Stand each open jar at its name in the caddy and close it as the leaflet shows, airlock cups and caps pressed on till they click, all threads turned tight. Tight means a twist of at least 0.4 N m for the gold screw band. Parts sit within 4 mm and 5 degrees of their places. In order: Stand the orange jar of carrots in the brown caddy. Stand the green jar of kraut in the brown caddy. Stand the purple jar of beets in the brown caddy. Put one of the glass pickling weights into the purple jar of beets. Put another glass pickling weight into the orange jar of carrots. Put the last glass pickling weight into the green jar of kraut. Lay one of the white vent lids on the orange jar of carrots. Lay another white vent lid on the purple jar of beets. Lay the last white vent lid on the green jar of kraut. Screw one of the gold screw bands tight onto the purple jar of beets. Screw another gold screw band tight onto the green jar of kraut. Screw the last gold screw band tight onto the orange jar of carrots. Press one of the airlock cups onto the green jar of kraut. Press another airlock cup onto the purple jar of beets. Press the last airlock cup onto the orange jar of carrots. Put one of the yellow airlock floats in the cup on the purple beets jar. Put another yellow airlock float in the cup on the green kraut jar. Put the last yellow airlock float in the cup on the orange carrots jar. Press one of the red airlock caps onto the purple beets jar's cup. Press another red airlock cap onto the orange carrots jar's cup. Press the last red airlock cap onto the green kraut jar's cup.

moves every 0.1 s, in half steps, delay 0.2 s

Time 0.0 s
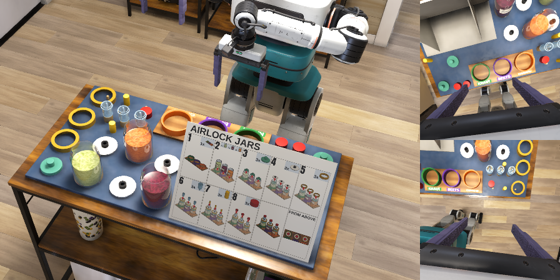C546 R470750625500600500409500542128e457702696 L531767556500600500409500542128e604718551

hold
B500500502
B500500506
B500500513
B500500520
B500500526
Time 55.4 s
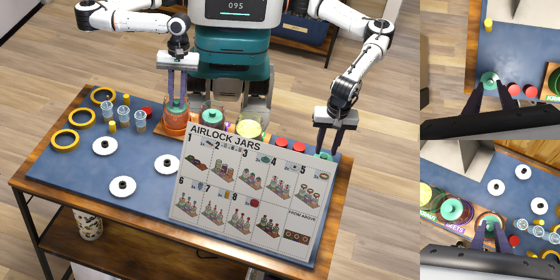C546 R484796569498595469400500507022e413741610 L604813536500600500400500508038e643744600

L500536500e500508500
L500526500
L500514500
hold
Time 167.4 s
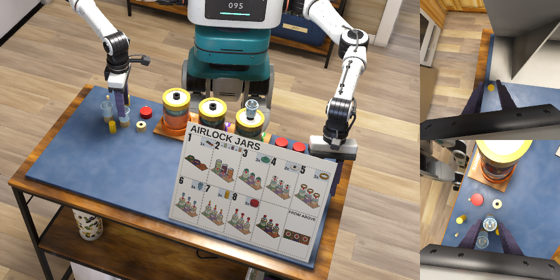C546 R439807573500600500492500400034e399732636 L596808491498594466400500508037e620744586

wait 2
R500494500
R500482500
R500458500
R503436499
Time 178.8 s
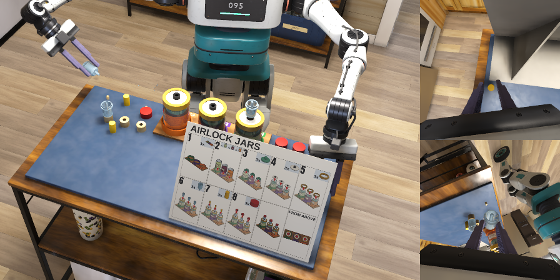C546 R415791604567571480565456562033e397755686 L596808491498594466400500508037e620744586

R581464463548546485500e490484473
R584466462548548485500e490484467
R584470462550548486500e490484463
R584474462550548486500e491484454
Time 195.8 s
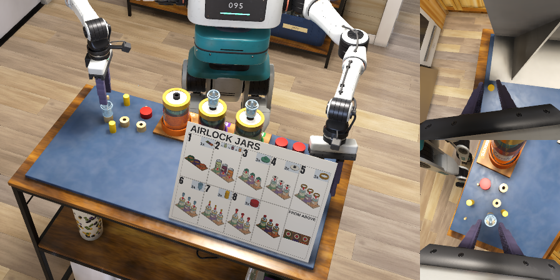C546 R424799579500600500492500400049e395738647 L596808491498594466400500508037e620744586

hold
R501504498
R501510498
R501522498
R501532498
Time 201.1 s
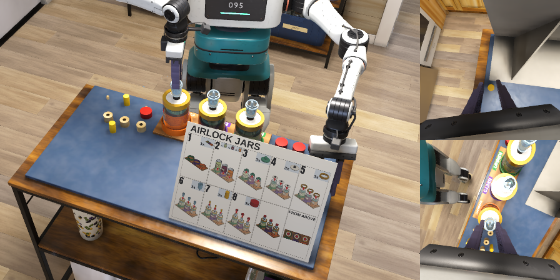C546 R484775571500600499492499400033e422712613 L596808492497594466400500508037e620744586

hold
R498524499
R498520499
R498514499
R498506499
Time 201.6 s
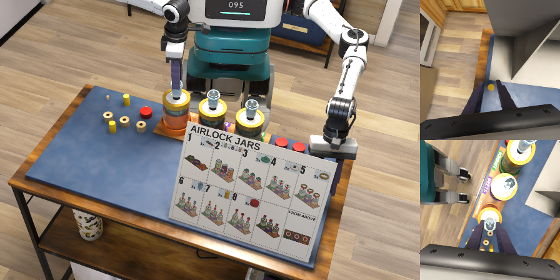C546 R484775571500600499492499400033e422712613 L596808492497594466400500508037e620744586

R498500499
R500496500
hold
R499496502
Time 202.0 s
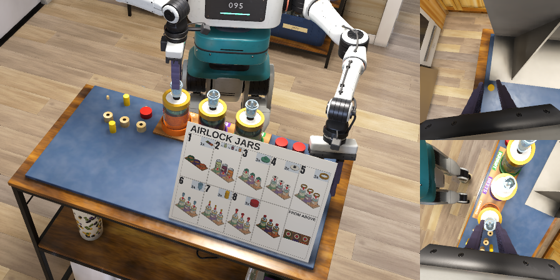C546 R484775571500600499492499400033e422712613 L596808491498594466400500508037e620744586

hold
hold
R500498500
R500502500502500501513
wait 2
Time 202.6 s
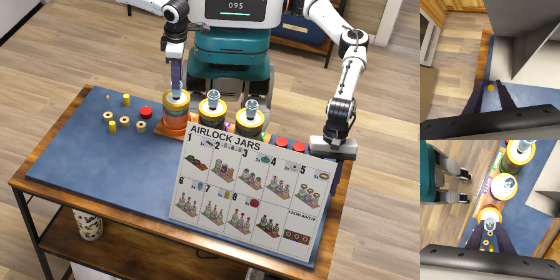C546 R484775571500600499492500400033e422712613 L596808491498594466400500508037e620744586

hold
hold
hold
R499498502
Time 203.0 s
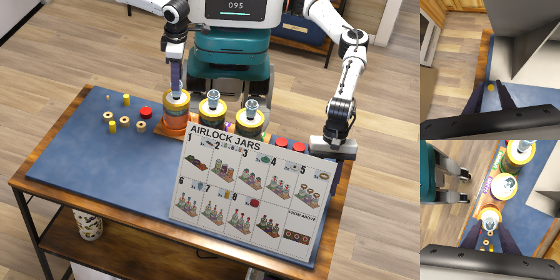C546 R484775571500600500492500400046e422712613 L596808491498594466400500508037e620744586

R500490500
R500478500
R494462500
R482454498500500500491
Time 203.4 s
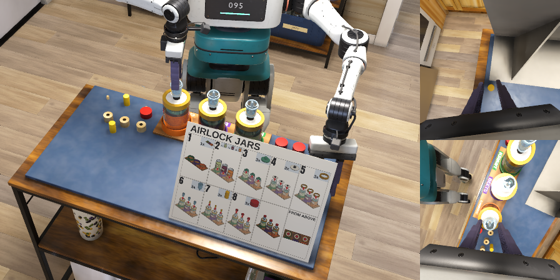C546 R484773571500600500492500400046e422711613 L596808491498594466400500508037e620744586

R455478495
R428510494
R412536490
R410550490e454536535
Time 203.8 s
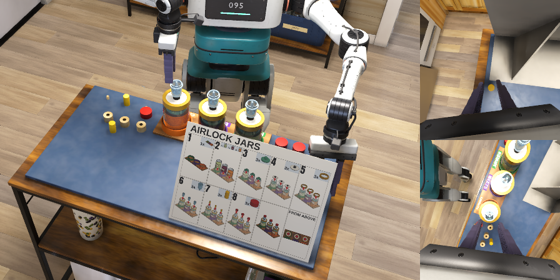C546 R477767570500600500492500400046e420711616 L596808491497594466400500508037e620744586

R414558491e458536536
R416562492
R418566492
R419568490
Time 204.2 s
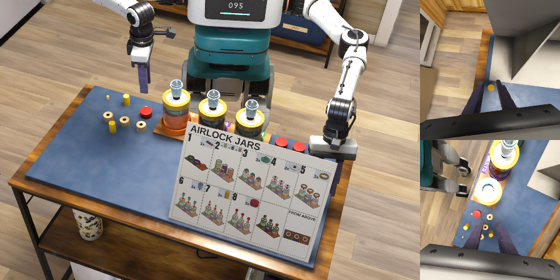C546 R455780567500600500492500400037e408721625 L596808491497594466400500508037e620744586

R423570490
R426572493
R436572494
R449568495
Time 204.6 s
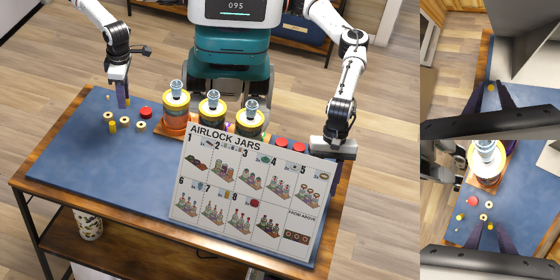C546 R440794566500600501492501400037e403728630 L596808491497594466400500508037e620744586

R468554495
R486536497
R496520501
R500508500498498499500
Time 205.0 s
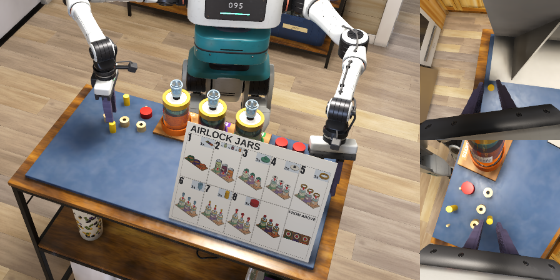C546 R430808564500600501492501400037e400735633 L596808491498594466400500508037e620744586

hold
R500500500500500500500
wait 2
R502508501e500496500
R501518503e500498500
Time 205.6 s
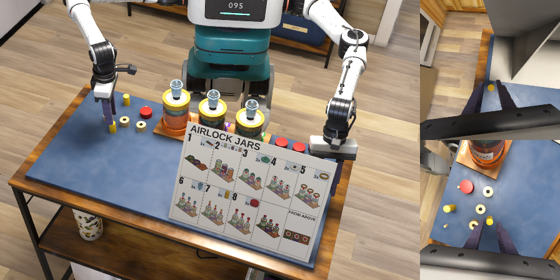C546 R430809564500600500493500400037e400736633 L596808491498594466400500508037e620744586

R499526502e501502498
R500530500500502500500
R501522498
R500510500
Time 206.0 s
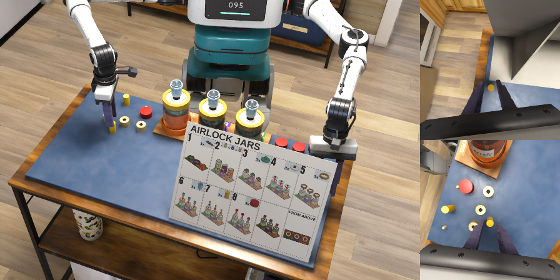C546 R430814565500600500493500400037e400736633 L596809491498594466400500508037e620744586

hold
R499500502500500500474
hold
R500500500
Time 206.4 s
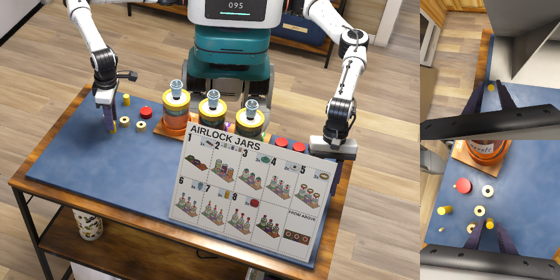C546 R430816565500600500492500400037e400736633 L596808491498594466400500508037e620744586

hold
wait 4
R500492500
R503480499
R513456492
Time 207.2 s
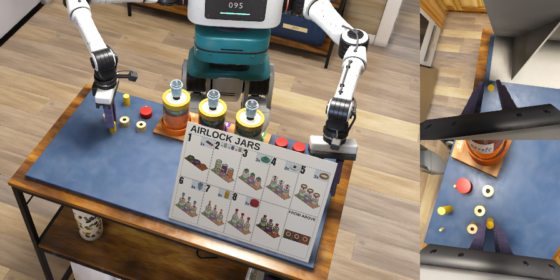C546 R430816565500600500492500400021e400736633 L596808491498594466400500508037e620744586

R529436483
R547428474
R564426468
R574430465
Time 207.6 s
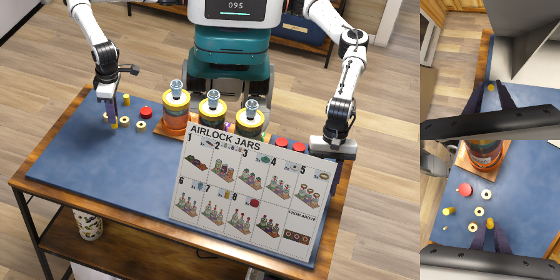C546 R433807563500600500492500400021e401734631 L596808491498594466400500508037e620744586

R580432467e546456448
R585436470e551454452
R585438475
R587440482
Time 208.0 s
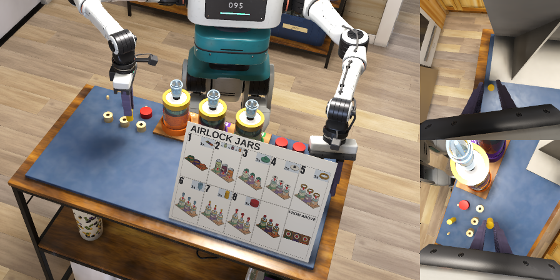C546 R451789555500600500492500400021e413722617 L596808491498594466400500508037e620744586

R589440487
R592442492
R592444497
R594448504
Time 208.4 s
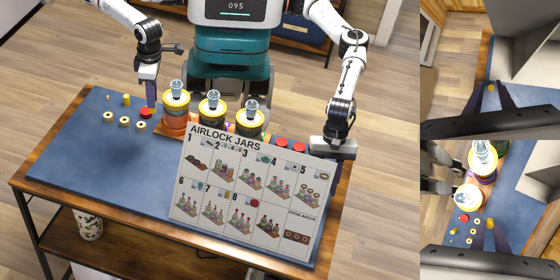C546 R468778552500600500492500400021e422717610 L596808491498594466400500508037e620744586

R596450511
R596452517
R594456523
R590466528
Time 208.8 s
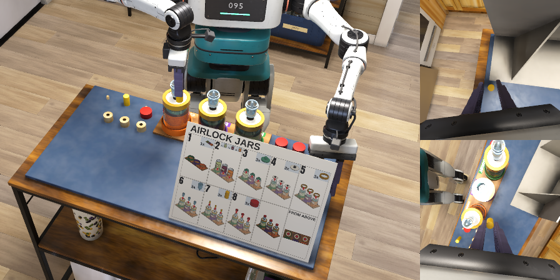C546 R492764553500600500492500400021e440708603 L596808491498594466400500508037e620744586

R581478529
R556496522
R530514513
R511516504
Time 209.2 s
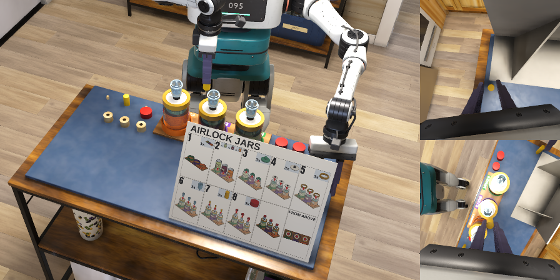C546 R511758559500600500492500400021e451703601 L596808491498594466400500508037e620744586

R502510501
hold
hold
hold
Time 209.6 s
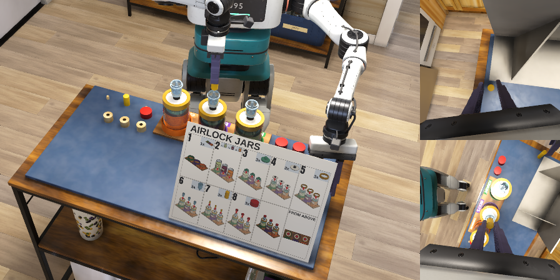C546 R513760560500600500492500400021e451704601 L596808491498594466400500508037e620744586

R498508499e499494504
R497516501e495498502
R497520501
R498522499
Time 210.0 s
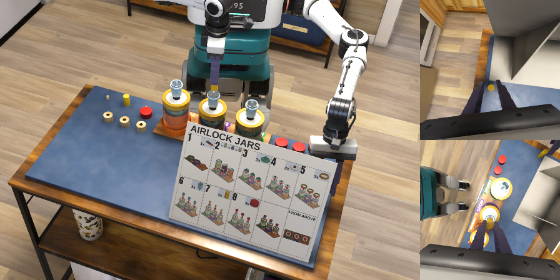C546 R513762560500600500492500400021e451704601 L596808491497594466400500508037e620744586

R500528500
R500534500
R500536500
R500532500
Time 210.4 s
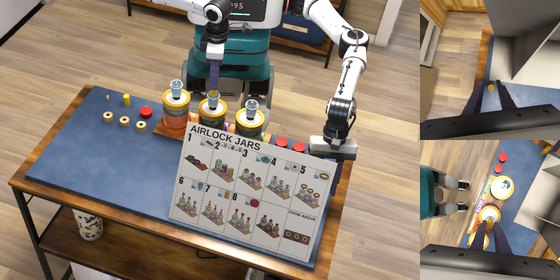C546 R513767560500600500492500400021e450705600 L596808491497594466400500508037e620744586

R500522500
R500510500
R500504500
hold
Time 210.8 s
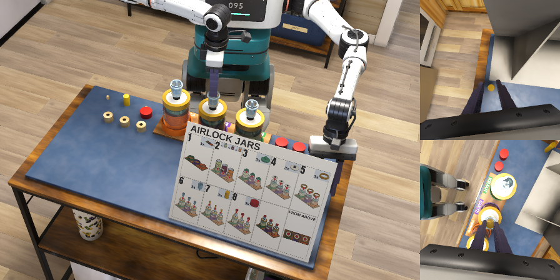C546 R513773560500600500492500400021e449708599 L596808491498594466400500508037e620744586

hold
R500504500499500502510 L499508502
R500504500499500502509 L499518504
L499530502
L500534500
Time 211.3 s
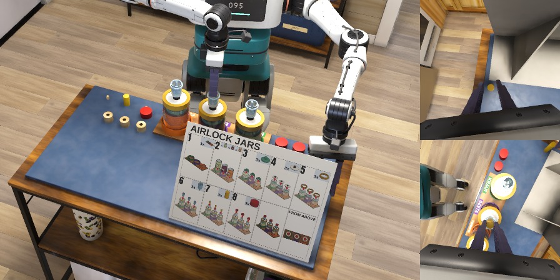C546 R513773560500600499492499400021e449707599 L596810492498594466400500508037e621745586

L500524500
L500510500
hold
hold
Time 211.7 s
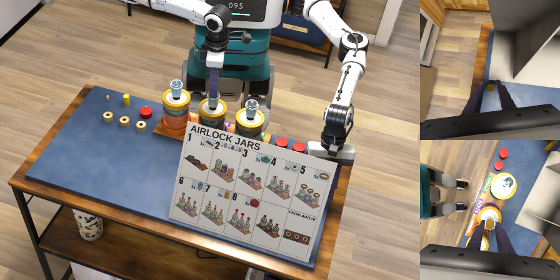C546 R513774560499600500492499400030e449708599 L596815492497594466400500508037e621747586

L500500500500500500474
hold
hold
hold
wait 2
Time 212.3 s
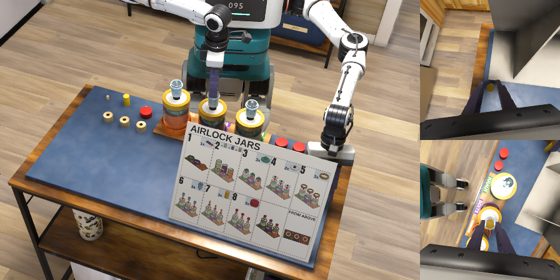C546 R513773560499600500492499400030e449708599 L596815492498594466400500508023e621747586

hold
hold
R500492500 L500494500
R499480502 L499482502
R495460507 L493458508
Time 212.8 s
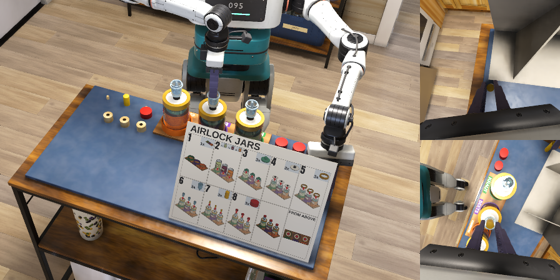C546 R513773560499600500492500400030e449707599 L596815492498594466400500508021e621747586

R490442516500500500507 L483438517
R470448538 L470426532
R448466562 L456424546e521454514
R434490574 L449426554e518450515
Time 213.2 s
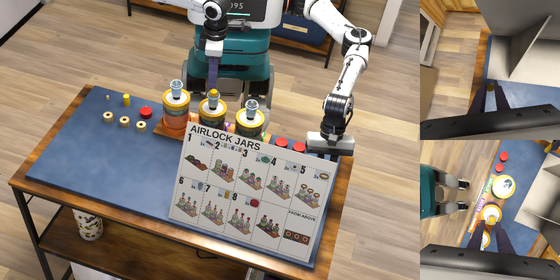C546 R510763564499600500492499400037e446703603 L592803496498594465400500508021e624741588

R429508575 L446432557
R425522569 L446436557
R421530561 L443438558
R417536555 L443440560
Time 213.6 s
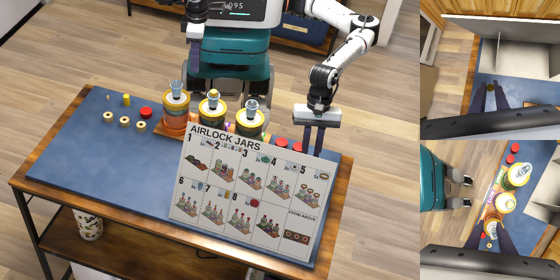C546 R496762579500600499492499400037e432703611 L582789507498594465400500507021e627733591

R416540551 L440440562
R416544545 L439442563
R415548536502498501500 L439446563
R413552529 L439446563e477458505
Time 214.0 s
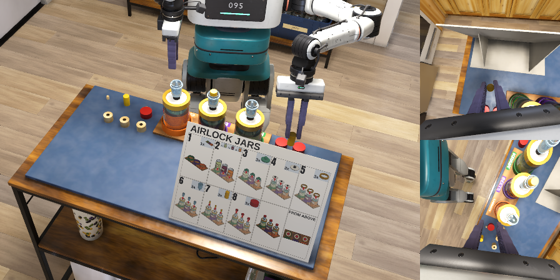C546 R478771590500600499492499400037e414711623 L569775520498594465400500507021e626726592

R415556525 L439448563
R416558521 L437452565
R416560515 L436456567
R420566510 L442464562
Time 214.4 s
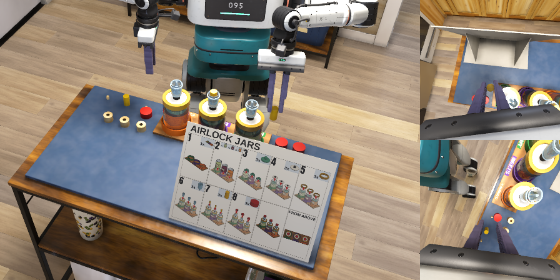C546 R459782596500600500493500400037e400726638 L556763534498594465400500507021e622718593

R428572506 L449478554
R442572501 L466500537
R456570499 L483514517
R475556498 L494514504
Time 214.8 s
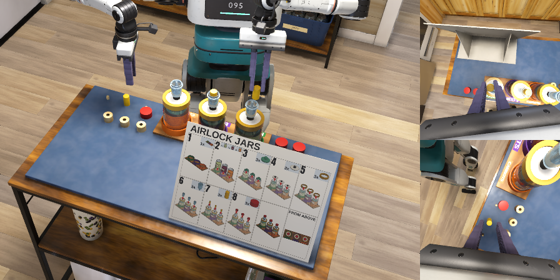C546 R442798598501600500493500400037e394741653 L543757547498594465400500508021e615712593

R492538499 L498508499
R498520499
R500508500
hold
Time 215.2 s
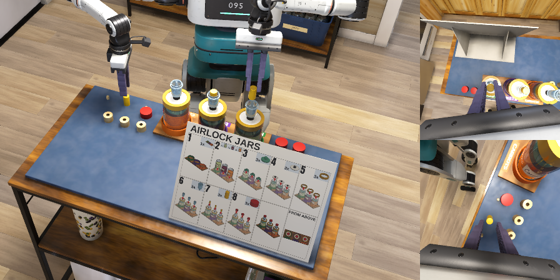C546 R437809598500600500493500400037e393746659 L542759548498594466400500508021e614712593

R500500500
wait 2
L503506499
L504512499
L504518499
